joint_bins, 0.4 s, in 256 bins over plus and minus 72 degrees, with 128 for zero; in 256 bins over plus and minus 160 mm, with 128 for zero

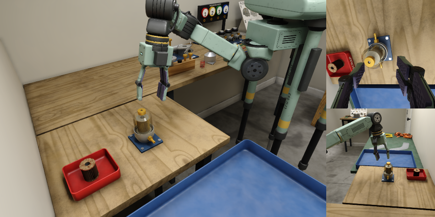R joints 26 118 -74 86 -71 96 144, 725 225 167, 20 9 -97, -95 -21 -22, 60. Torso joints 577. Base. Camera 789 769 463, -15 -83 -54, -98 21 -5

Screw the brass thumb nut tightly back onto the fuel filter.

144 118 147 159 113 124 144 127 129 128 128 128
